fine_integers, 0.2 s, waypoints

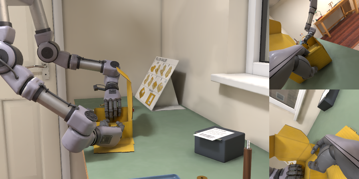R 380 -99 868, 7 99 7, 93 -4 -35, 12, tips 15 26 124, 22 64 125, 5 43 74, -11 40 66, -27 38 59. L 366 151 828, 0 -25 -97, 2 97 -25, 3, tips 15 -43 122, 22 -61 125, 5 -61 125, -12 -62 122, -32 -65 109. Base. Camera 366 -1242 1180, 8 98 -16, 100 -9 -1
37967,-9908,86761,-13394,-8545,-10213,1245,1506,2609,12443,2197,6382,12477,500,4326,7437,-1127,3964,6563,-2704,3758,5929,36587,15081,82757,-376,-31155,3930,310,1458,-4326,12172,2172,-6128,12503,500,-6142,12510,-1213,-6224,12156,-3186,-6516,10943,0,0,0

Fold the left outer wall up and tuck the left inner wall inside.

37629,-10177,86110,-13080,-8407,-10157,1889,1484,2672,12447,2294,7668,12632,500,4328,7448,-1138,3957,6566,-2688,3781,5944,36477,14919,82257,-104,-31178,3933,0,1981,-7233,10469,1967,-3960,11572,500,-4923,11999,-1199,-5611,11959,-3210,-6239,10901,-21,7,-2
